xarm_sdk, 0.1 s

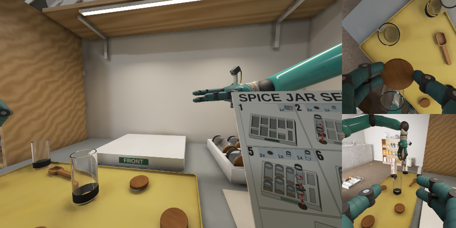R 514 -157 261, -8 99 -10, 99 9 7, 53, tips 0 -36 145, 12 35 147, -12 35 147. L 500 404 174, -2 1 -100, 54 -84 -2, 43, tips 0 29 145, 12 -30 146, -12 -31 146. Base. Camera 187 -13 236, 99 -14 -8, -14 -99 0
right.set_servo_cartesian([514.4, -157.3, 261.4, 145.7, -82.7, 129.0])
right.set_gripper_position(358)
right.move_thumb(0.0, -35.6, 145.4)
right.move_index(11.5, 34.7, 146.6)
right.move_middle(-11.5, 34.6, 146.7)
left.set_servo_cartesian([500.4, 404.1, 174.5, -178.9, 0.3, 32.8])
left.set_gripper_position(288)
left.move_thumb(0.0, 29.1, 144.7)
left.move_index(11.5, -30.3, 146.2)
left.move_middle(-11.5, -31.1, 146.4)
base.move(0.0, 0.0, 0.0)

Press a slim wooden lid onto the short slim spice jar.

right.set_servo_cartesian([517.3, -128.2, 272.4, 144.5, -89.1, 126.2])
right.move_thumb(0.0, -35.4, 145.3)
right.move_index(11.5, 35.1, 146.4)
right.move_middle(-11.5, 34.9, 146.3)
left.set_servo_cartesian([506.6, 432.6, 151.5, -178.9, -0.4, 32.8])
left.set_gripper_position(187)
left.move_thumb(0.0, -9.3, 126.0)
left.move_index(11.5, 1.8, 135.2)
left.move_middle(-11.5, 1.9, 134.4)
base.move(0.0, -0.1, 0.0)
